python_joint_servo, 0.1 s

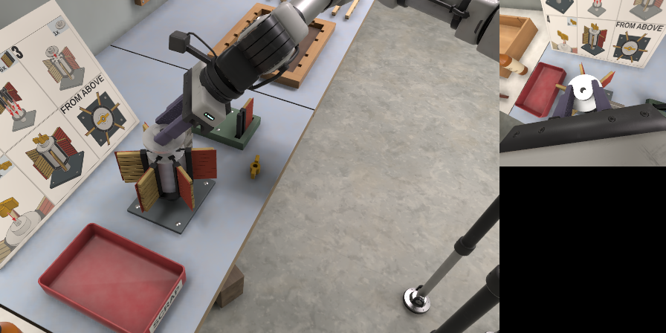R joints 19 91 -88 112 -128 68 63, 738 370 187, 58 42 -70, 60 -80 1, 33. Torso joints 623. Camera 372 729 654, 32 -59 -74, -85 -52 4
arm.servo_j([0.337, 1.592, -1.534, 1.955, -2.236, 1.182, 1.106])
arm.gripper.move(0.033)
torso.move(0.623)

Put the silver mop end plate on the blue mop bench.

arm.servo_j([0.297, 1.619, -1.508, 2.004, -2.226, 1.248, 1.171])
arm.gripper.move(0.023)
